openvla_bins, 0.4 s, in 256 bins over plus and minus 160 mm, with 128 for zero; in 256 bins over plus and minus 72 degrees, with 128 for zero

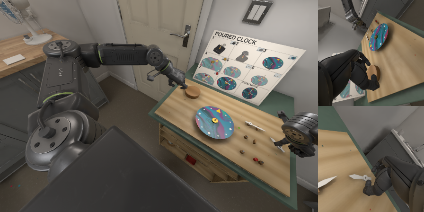R 532 175 452, 1 60 80, 97 19 -14, 16, tips 14 20 90, 14 60 92, 6 36 62, -8 34 55, -18 33 50. L 96 -95 545, 19 35 92, -89 -32 31, 18, tips 14 -18 90, 14 -61 91, 5 -37 62, -8 -34 55, -18 -33 50. Base. Camera 502, 0 -59 -80

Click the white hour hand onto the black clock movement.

128 135 140 128 128 129 51 128 128 128 128 128 128 128 128 128 128 128 128 128 128 128 128 128 128 128 128 128 57 128 128 128 128 128 128 128 128 128 128 128 128 128 128 128 128 128 128
